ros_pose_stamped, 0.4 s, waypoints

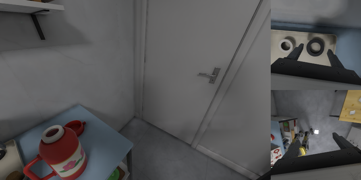R 345 -397 529, 0 0 -100, 0 -100 0, 110. L 182 774 51, 13 23 -96, 87 -49 0, 81. Base. Head 16 31. Camera 126 25 565, 82 24 -52, 28 -96 0
right_pose: {position: {x: 0.3447, y: -0.3970, z: 0.5294}, orientation: {x: -1.000, y: 0.000, z: 0.000, w: 0.001}}
right_gripper: {position: 0.1100}
left_pose: {position: {x: 0.1823, y: 0.7743, z: 0.0509}, orientation: {x: -0.855, y: -0.501, z: -0.114, w: 0.067}}
left_gripper: {position: 0.0815}
base: {forward: 0.0000, left: 0.0000, turn_left: 0.000}
head: {pan: 0.284, tilt: 0.542}

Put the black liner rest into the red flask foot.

right_pose: {position: {x: 0.3448, y: -0.3969, z: 0.5294}, orientation: {x: -1.000, y: 0.000, z: 0.000, w: 0.001}}
left_pose: {position: {x: 0.1832, y: 0.7738, z: 0.0259}, orientation: {x: -0.855, y: -0.501, z: -0.114, w: 0.068}}
base: {forward: -0.0003, left: 0.0000, turn_left: 0.000}
